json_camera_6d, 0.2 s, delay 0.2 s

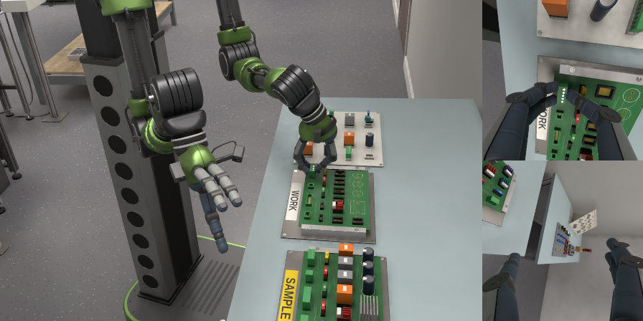R -26 100 823, 40 77 -49, 9 -57 -82, 126, tips 0 -75 146, 12 74 147, -12 74 147. L 181 16 1316, -2 80 60, 99 10 -11, 9, tips 0 12 144, 12 -13 146, -12 -14 146. Base. Camera 787, -8 -84 -54
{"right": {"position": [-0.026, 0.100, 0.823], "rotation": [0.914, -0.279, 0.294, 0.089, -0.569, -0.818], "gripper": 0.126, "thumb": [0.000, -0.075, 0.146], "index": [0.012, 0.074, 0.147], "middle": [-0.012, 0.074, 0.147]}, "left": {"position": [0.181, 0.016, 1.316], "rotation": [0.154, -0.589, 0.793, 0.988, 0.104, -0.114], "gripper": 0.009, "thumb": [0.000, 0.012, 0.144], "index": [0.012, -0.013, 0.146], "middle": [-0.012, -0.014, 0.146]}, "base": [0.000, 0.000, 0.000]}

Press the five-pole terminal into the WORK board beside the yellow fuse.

{"right": {"position": [-0.026, 0.101, 0.823], "rotation": [0.914, -0.279, 0.294, 0.089, -0.568, -0.818], "gripper": 0.126, "thumb": [0.000, -0.075, 0.146], "index": [0.012, 0.074, 0.147], "middle": [-0.012, 0.074, 0.147]}, "left": {"position": [0.180, 0.015, 1.315], "rotation": [0.154, -0.590, 0.792, 0.988, 0.106, -0.113], "gripper": 0.010, "thumb": [0.000, 0.013, 0.144], "index": [0.012, -0.014, 0.146], "middle": [-0.012, -0.015, 0.146]}, "base": [0.000, 0.000, 0.000]}
